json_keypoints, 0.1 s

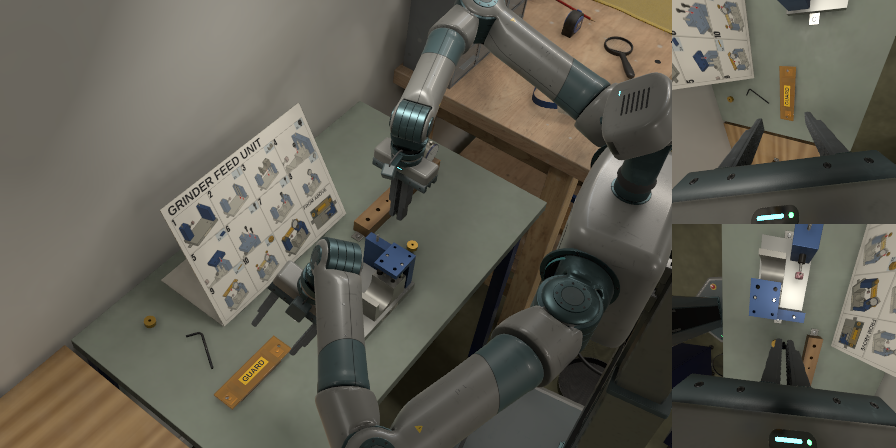R 472 2 165, 0 0 -100, 99 -17 0, 9. L 527 410 188, 37 14 -92, -93 1 -37, 77. Camera 72 1131 1487, 28 -59 -76, -88 -48 4
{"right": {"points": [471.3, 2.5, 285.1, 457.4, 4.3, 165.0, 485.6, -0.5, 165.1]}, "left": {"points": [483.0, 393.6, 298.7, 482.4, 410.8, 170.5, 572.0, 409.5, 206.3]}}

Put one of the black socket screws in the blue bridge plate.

{"right": {"points": [450.7, 48.0, 290.2, 440.7, 49.7, 170.2, 460.6, 46.3, 170.2]}, "left": {"points": [483.1, 393.7, 298.6, 482.5, 410.8, 170.4, 572.1, 409.5, 206.2]}}
